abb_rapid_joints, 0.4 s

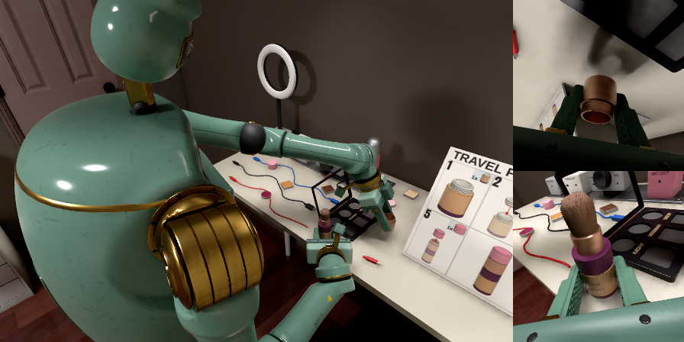R joints 2 4 -20 98 -128 48 -79, 446 15 27, 52 81 -27, 84 -54 0, 37. L joints 69 2 -74 55 82 -67 9, 598 -69 53, 25 -41 -88, 85 52 0, 37. Torso joints 332. Base. Camera 7 -514 704, 35 75 -56, 87 -48 -9
T_ROB_R: MoveAbsJ [2.4,3.6,-19.6,98.4,-128.4,48.3,-79.3], vmax, fine, tool0;
T_ROB_R: g_MoveTo 36.5;
T_ROB_L: MoveAbsJ [69.4,1.7,-74.1,55.2,81.8,-66.8,8.9], vmax, fine, tool0;
T_ROB_L: g_MoveTo 36.8;
Set_torso [332.5];
Set_base [0.0,0.0,0.0];

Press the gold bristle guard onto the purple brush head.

T_ROB_R: MoveAbsJ [2.5,3.6,-19.6,98.2,-128.5,48.3,-79.3], vmax, fine, tool0;
T_ROB_R: g_MoveTo 0.0;
T_ROB_L: MoveAbsJ [71.2,18.8,-77.7,93.5,77.8,-80.2,46.0], vmax, fine, tool0;
T_ROB_L: g_MoveTo 26.7;
Set_base [0.2,-0.2,0.0];
